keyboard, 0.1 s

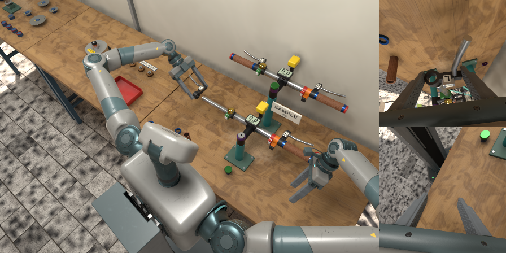R 298 1108 443, -47 86 -19, 31 36 88, 71. L -58 1111 985, 52 71 -47, 71 -6 70, 84. Base. Camera 1279, -8 82 57, 100 9 0

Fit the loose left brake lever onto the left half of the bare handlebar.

L> d1 s1 k1 q1 x10
